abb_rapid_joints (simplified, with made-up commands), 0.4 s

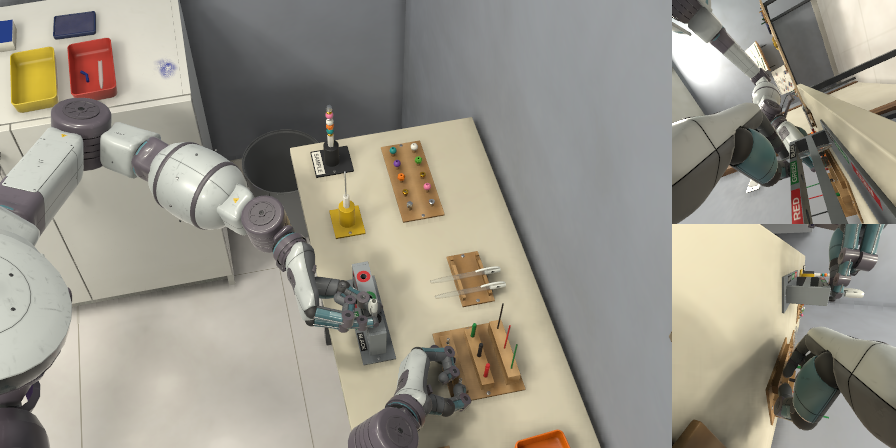R joints 111 54 -89 117 22 -31 -6, 813 -95 824, 86 -6 -51, 10 99 5, 4, tips 24 41 133, 27 76 135, 9 54 93. L joints 85 61 -63 122 -31 16 20, 697 48 895, 82 -57 -12, 55 82 -13, 0, tips 21 -45 153, 24 -73 156, 9 -54 89. Torso joints 278. Base. Camera 416 -693 2241, 17 56 -81, 94 -34 -3
T_ROB_R: MoveAbsJ [111.1,53.9,-89.0,117.2,21.8,-31.3,-5.8], v10, fine, tool0;
T_ROB_R: g_MoveTo 3.9;
T_ROB_R: Set_thumb [24.2,40.7,133.0];
T_ROB_R: Set_index [26.7,75.7,135.4];
T_ROB_R: Set_middle [8.6,54.3,93.0];
T_ROB_L: MoveAbsJ [85.4,61.1,-62.6,121.6,-30.8,16.0,20.1], v10, fine, tool0;
T_ROB_L: g_MoveTo 0.0;
T_ROB_L: Set_thumb [21.2,-44.8,153.4];
T_ROB_L: Set_index [23.9,-72.5,155.6];
T_ROB_L: Set_middle [8.8,-54.3,88.7];
Set_torso [278.1];
Set_base [0.0,0.0,0.0];

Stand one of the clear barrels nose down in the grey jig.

T_ROB_R: g_MoveTo 0.2;
T_ROB_R: Set_thumb [24.2,45.7,133.0];
T_ROB_R: Set_index [27.2,69.7,135.5];
T_ROB_R: Set_middle [8.6,54.4,93.3];
T_ROB_L: MoveAbsJ [85.5,61.1,-62.7,121.6,-30.8,16.0,20.2], v10, fine, tool0;
T_ROB_L: Set_thumb [21.1,-43.8,153.4];
T_ROB_L: Set_index [24.1,-73.5,155.5];
T_ROB_L: Set_middle [8.8,-54.4,89.2];
Set_base [0.1,0.0,0.0];
